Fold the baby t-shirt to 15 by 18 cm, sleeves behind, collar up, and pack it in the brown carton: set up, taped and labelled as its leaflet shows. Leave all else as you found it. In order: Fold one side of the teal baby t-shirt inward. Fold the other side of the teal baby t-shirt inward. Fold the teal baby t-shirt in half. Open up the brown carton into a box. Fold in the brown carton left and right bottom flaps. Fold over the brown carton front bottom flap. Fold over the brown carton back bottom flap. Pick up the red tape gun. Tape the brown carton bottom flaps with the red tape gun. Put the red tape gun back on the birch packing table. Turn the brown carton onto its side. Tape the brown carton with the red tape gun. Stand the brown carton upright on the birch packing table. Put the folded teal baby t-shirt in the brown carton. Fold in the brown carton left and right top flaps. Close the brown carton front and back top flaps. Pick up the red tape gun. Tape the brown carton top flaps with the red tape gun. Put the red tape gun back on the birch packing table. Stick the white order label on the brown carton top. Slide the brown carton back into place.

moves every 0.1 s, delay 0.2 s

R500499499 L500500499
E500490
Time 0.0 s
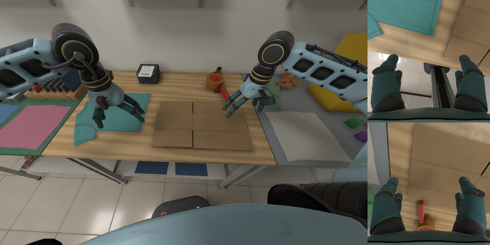C553 R559590336500600500402500482112t519434631i519566631m481566631r481434631e615546285 L447581318500600500598500518112t519566631i519434631m481434631r481566631e389537270 E489553

E500465
E500432
E500403
E500391
E500400
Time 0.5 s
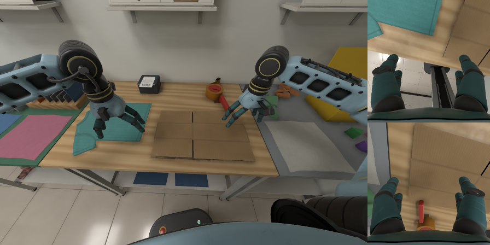C547 R559592334500600500402500482112t519434631i519566631m481566631r481434631e615547283 L448583316500600500598500518112t519566631i519434631m481434631r481566631e389538268 E489547

E500429
hold
hold
hold
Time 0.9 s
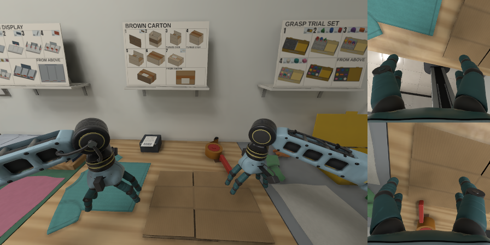C523 R559600330500600500402500482112t519434631i519566631m481566631r481434631e615556279 L448591313500600500598500518112t519566631i519434631m481434631r481566631e389547265 E489523

hold
hold
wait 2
E512512
E539536
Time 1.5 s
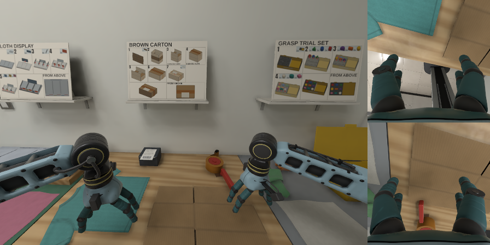C520 R559601330500600500402500482112t519434631i519566631m481566631r481434631e615557279 L448593312500600500598500518112t519566631i519434631m481434631r481566631e389548264 E489520

E572566
E597590
L499499499 E604596
E589582
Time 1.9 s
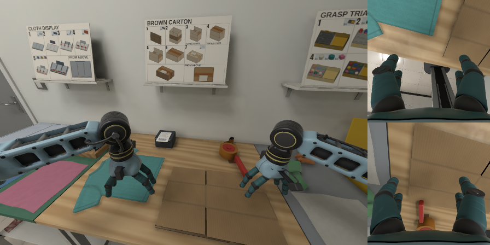C529 R575598319500600500400500499112t519434631i519566631m481566631r481434631e622554260 L463589321500600500600500501112t519566631i519434631m481434631r481566631e397545283 E499529

E558553
hold
hold
hold
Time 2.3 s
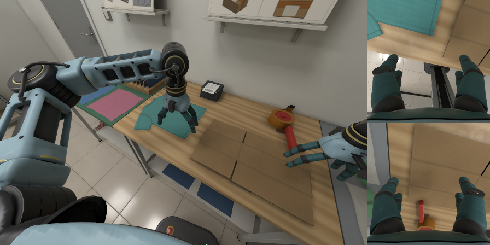C547 R602591291500600500406500533112t519434631i519566631m481566631r481434631e625547219 L496583331500600500594500467112t519566631i519434631m481434631r481566631e421538319 E519548

hold
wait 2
B500501500
B501506498
B504515494
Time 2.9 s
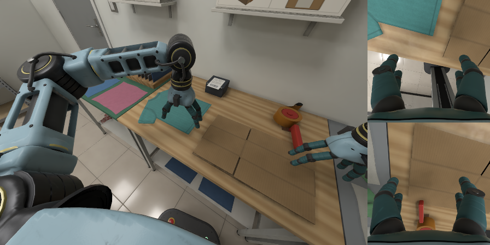C548 R603591289500600500406500535112t519434631i519566631m481566631r481434631e625547217 L499582332500600500594500465112t519566631i519434631m481434631r481566631e423538321 E520549

B506526490
B509537487
B511547484
R497499500 B513554480
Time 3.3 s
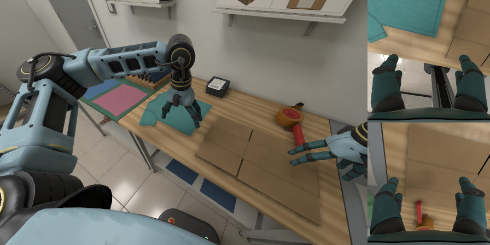C548 R602591290500600500406500535112t519434631i519566631m481566631r481434631e625547217 L498582332500600500594500465112t519566631i519434631m481434631r481566631e423538320 E520549

B514560478
B516564476
B517568475
B517569475
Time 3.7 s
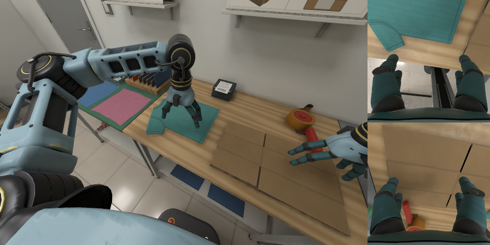C548 R603591290500600500406500535112t519434631i519566631m481566631r481434631e628547217 L498582332500600500594500465112t519566631i519434631m481434631r481566631e425538319 E520549

B516569475
B516566476
B515563477
B514557480
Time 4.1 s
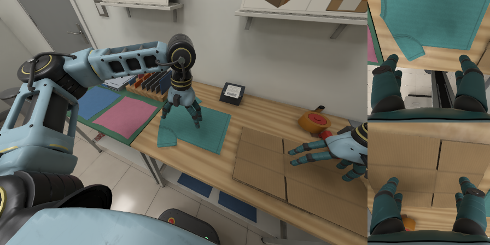C548 R603591289500600500406500535112t519434631i519566631m481566631r481434631e628547216 L499583332500600500594500465112t519566631i519434631m481434631r481566631e426538318 E520549

B512550482
B510541485
B507532488
B505521492
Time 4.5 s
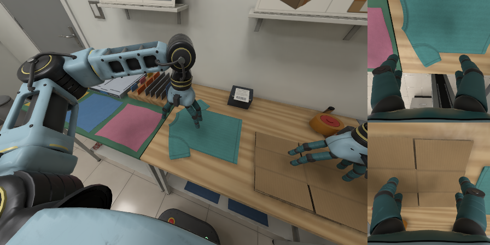C548 R603591289500600500406500535112t519434631i519566631m481566631r481434631e628547216 L499583332500600500594500465112t519566631i519434631m481434631r481566631e426538319 E520549

B502511496
hold
hold
hold
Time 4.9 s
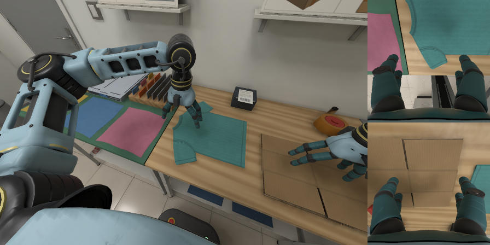C548 R603591289500600500406500535112t519434631i519566631m481566631r481434631e626547216 L499583331500600500594500465112t519566631i519434631m481434631r481566631e424538320 E520549

hold
hold
E496501
E477507
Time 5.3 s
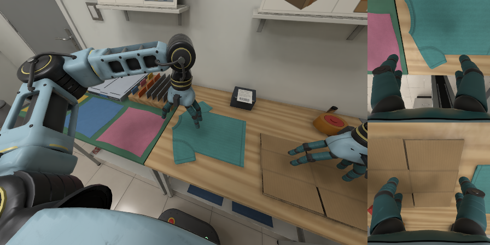C548 R603591289500600500406500535112t519434631i519566631m481566631r481434631e625547217 L498582332500600500594500465112t519566631i519434631m481434631r481566631e423538321 E520549

E452516
E433522
E435522
E455515
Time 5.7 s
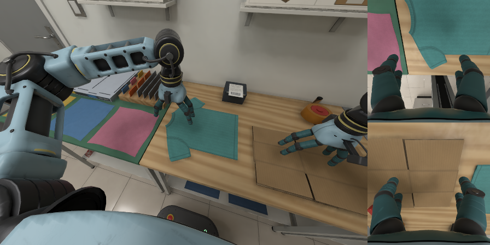C550 R596591301500600500403500525112t519434631i519566631m481566631r481434631e626546231 L488582332500600500597500475112t519566631i519434631m481434631r481566631e414537313 E514551

hold
hold
hold
hold
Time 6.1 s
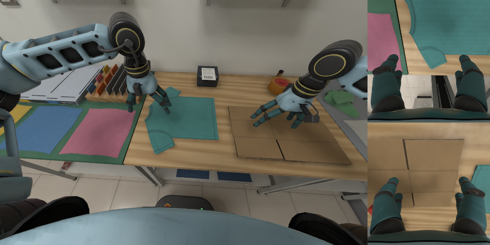C554 R582590319500600500400500506112t519434631i519566631m481566631r481434631e624545256 L469581328500600500600500494112t519566631i519434631m481434631r481566631e401536296 E503554

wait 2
R497500499500503500500t500508500i500492500m500492500r500508500 L500501498500497500500t500492500i500508500m500508500r500492500
R494500499500505500500t500512500i500488500m500488500r500512500 L500503497500495500500t500488500i500512500m500512500r500488500
R490501500500508500500t500511500i500489500m500489500r500511500 L501506496500492500500t500488500i500512500m500512500r500488500
R488502500500510500500t500511499i500489499m500489499r500511499 L501507495500490500500t500489500i500511500m500511500r500489500
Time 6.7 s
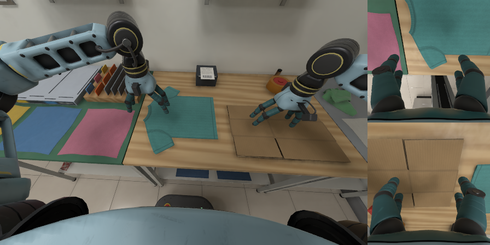C554 R581590319500600500400500507108t519438632i519562632m481562632r481438632e624545256 L469581328500600500600500496108t519562631i519438631m481438631r481563631e401536295 E503554

R486503500500513500500t500511500i500489500m500489500r500511500 L501509494500487500500t500489500i500511500m500511500r500489500
R485503500500514500500t500511500i500489500m500489500r500511500 L502510493500486500500t500489500i500511500m500511500r500489500
R483504500500516500500t500512500i500488500m500488500r500512500 L502511492500484500500t500489500i500511500m500511500r500489500
R481505501500518500500t500512500i500489500m500489500r500511500 L502512492500482500500t500489500i500511500m500511500r500489500
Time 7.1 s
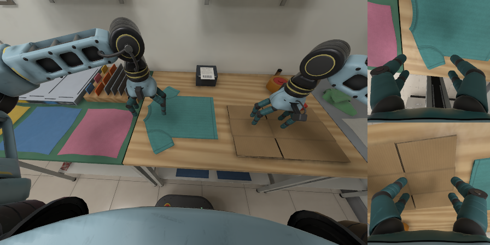C554 R577590319500600500402500519079t519453631i519548631m481548631r481452631e623545258 L470583327500600500600500508080t519547631i519451631m481451631r481549631e400537295 E503554

R479506501500519500500t500512500i500489500m500489500r500511500 L502514492500481500500t500489500i500511500m500511500r500489500
R477506501501520500500t500512500i500488500m500488500r500512500 L503515492500480500500t500488500i500511500m500511500r500489500
R477507501501521500500t500505500i500488500m500488500r500512500 L503515491500480500500t500490500i500512500m500512500r500488500
R477508500501521500500t500505500i500495500m500495500r500505500 L503514491500479500500t500494500i500505500m500505500r500494500
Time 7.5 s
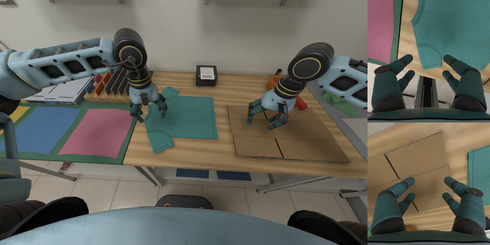C554 R571592320500600499407500538052t519467631i519536631m481536631r481464631e622545262 L470588325500600500596500527054t519534631i519464632m481464632r481536631e400538295 E503554

R477509500500521500500t500503500i500494500m500494500r500506500 L503514491501479500500t500497500i500506500m500506500r500494500
R477509500500521500500t500507499i500491498m500491498r500509498 L502514491501479500500t500497499i500504499m500504499r500496499
R476509501500521501500t500501499i500498499m500498499r500502499e490497516 L502515491500479500500t500492498i500511497m500511497r500489497
R476510501500521501500t500501500i500499500m500499500r500501500e490498516 L503515491500479499500t500499500i500502500m500502500r500498500e499503500
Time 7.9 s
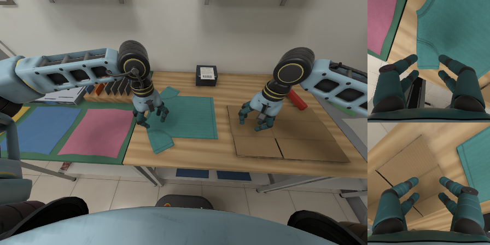C554 R564595320501600500419501559037t519474631i519527632m481527632r481473632e619546267 L472593322499600500587500549038t519526631i519472632m481472632r481528632e400539296 E503554

R476510501500521500500t500498501 L503515491500479499500t500502500e499502500
R476510500500521500500 L503514491500479500500t500504501i500497501m500497501r500503501
R477511500501521500500 L503514491500479500500
R477511500501521500500 L503515491500480500500
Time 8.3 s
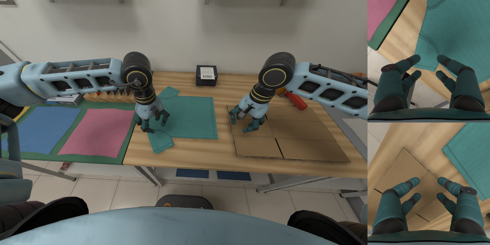C554 R556598321500600499435501576034t519475631i519525631m481525631r481475631e616545273 L473598319500600500573500568032t519524631i519476631m481476631r481524631e400541296 E503554

R477511500501521501500 L503515491500480500500
R476511500500521501500 L503515491500479500500
R476512501500521501500 L503515491500479500500
R476513501500521500500 L503514491500479500500
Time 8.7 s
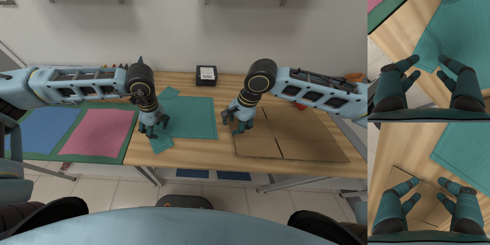C554 R549602321500600500455500589034t519474632i519525631m481525631r481475631e612546278 L474603317500600500555500583034t519525631i519475631m481475631r481525631e400542296 E503554

R476514500500520500500 L503514491500480500500
R477514500500519500500 L503513491500481500500
R479513500501518500500 L503513491500482500500
R480513500501517500500 L503511492501483500500
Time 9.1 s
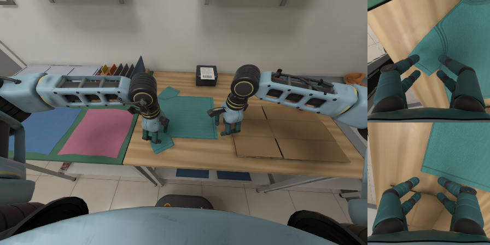C554 R541607322500600499477501597034t519474632i519525631m481525631r481475631e607548283 L475608314500600500534500594034t519525631i519475631m481475631r481525631e401544297 E503554

R482512499501515500500 L502510494500485500500
R485510500500513501500 L502509494500487500500
R487509500500511501500 L501508495500489500500
R489507500500509501500e493500506 L501506496500491500500
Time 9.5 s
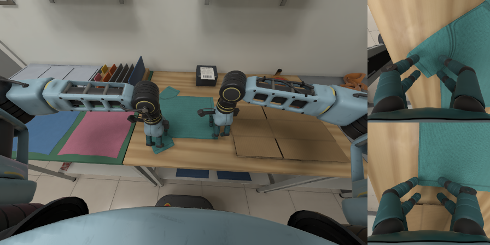C554 R535611322501600500496500600034t519474632i519525631m481525631r481475631e603550288 L476611312500600500516500599034t519525631i519475631m481475631r481525631e401546297 E503554

R493505499 L501504497
R496502499501503500500
hold
hold
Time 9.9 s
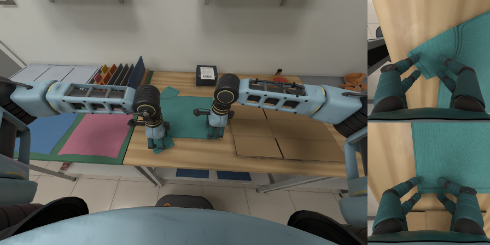C554 R531613323500600500505500600034t519474632i519525631m481525631r481475631e600550290 L476613311500600500507500600034t519525631i519475631m481475631r481525631e402547298 E503554

R500499499500500500500
hold
hold
hold
R501499498 L500499498
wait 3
